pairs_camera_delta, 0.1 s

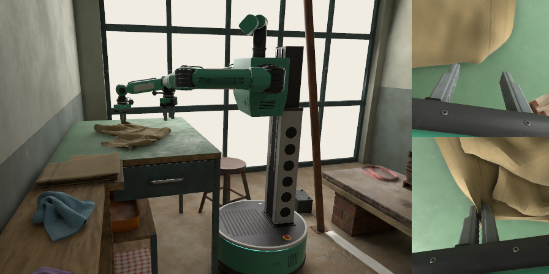R -528 -93 1937, -2 96 26, -49 22 -84, 5. L -216 -113 1777, 0 97 25, 50 -21 84, 58. Base. Camera 1225, 1 -97 -25

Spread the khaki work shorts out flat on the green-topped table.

R: position x=+0 y=+0 z=+0 grip=+2 | L: position x=-19 y=+13 z=+39 rotation rx=+0.4 ry=-0.5 rz=-0.2 | base forward=+0 left=+0 turn_left=+0.0
